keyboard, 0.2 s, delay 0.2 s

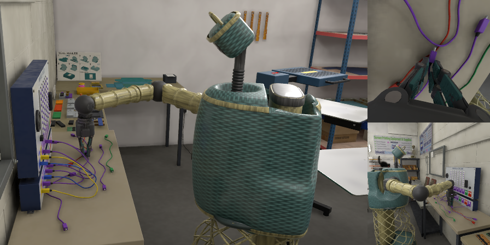R -424 662 1593, -2 100 6, 95 0 31, 12. Base. Camera 694, 2 30 95, 100 -5 0

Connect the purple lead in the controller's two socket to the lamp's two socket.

> d44 r5 s16 x12
